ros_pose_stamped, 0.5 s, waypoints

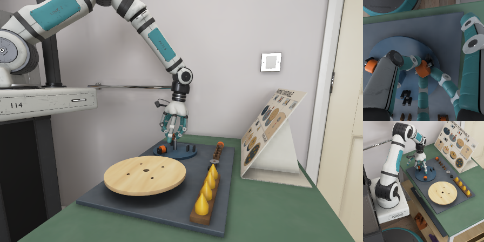R 388 402 66, -13 -11 -99, 76 63 -17, 24, tips 0 -20 146, 89 -29 145, 12 17 146, -12 16 146, -89 -29 145. Base. Camera 793 -312 288, -44 88 -19, 89 45 0
pose: {position: {x: 0.3882, y: 0.4018, z: 0.0656}, orientation: {x: -0.425, y: -0.901, z: 0.077, w: 0.038}}
gripper: {position: 0.0244}
thumb: {thumb_x: 0.0000, thumb_y: -0.0202, thumb_z: 0.1458}
index: {index_x: 0.0893, index_y: -0.0290, index_z: 0.1453}
middle: {middle_x: 0.0117, middle_y: 0.0165, middle_z: 0.1461}
ring: {ring_x: -0.0123, ring_y: 0.0159, ring_z: 0.1462}
little: {little_x: -0.0893, little_y: -0.0290, little_z: 0.1453}
base: {forward: 0.0000, left: 0.0000, turn_left: 0.000}

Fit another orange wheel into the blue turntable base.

pose: {position: {x: 0.3889, y: 0.4029, z: 0.0501}, orientation: {x: -0.429, y: -0.900, z: 0.073, w: 0.042}}
gripper: {position: 0.0096}
thumb: {thumb_x: 0.0000, thumb_y: -0.0121, thumb_z: 0.1415}
index: {index_x: 0.0890, index_y: -0.0288, index_z: 0.1454}
middle: {middle_x: 0.0062, middle_y: 0.0104, middle_z: 0.1422}
ring: {ring_x: -0.0066, ring_y: 0.0092, ring_z: 0.1420}
little: {little_x: -0.0890, little_y: -0.0288, little_z: 0.1454}
